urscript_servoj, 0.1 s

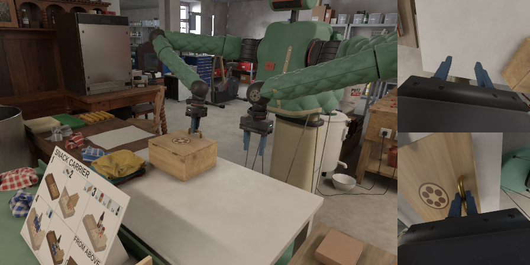R joints 101 49 -126 136 -115 64 -6, 538 -179 164, 15 2 -99, -98 -13 -15, 12. L joints 107 55 -123 128 86 -69 80, 591 239 222, 0 0 -100, 14 -99 0, 54. Torso joints 786. Camera 1325 798 616, -60 -72 -35, -77 63 2
servoj([1.7706, 0.8590, -2.2039, 2.3724, -2.0130, 1.1224, -0.1012]) # right
rq_move(228) # right
servoj([1.8694, 0.9586, -2.1474, 2.2398, 1.4944, -1.2078, 1.3904]) # left
rq_move(130) # left
set_torso([0.786])

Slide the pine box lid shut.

servoj([1.7696, 0.8575, -2.2036, 2.3716, -2.0126, 1.1222, -0.1005]) # right
rq_move(163) # right
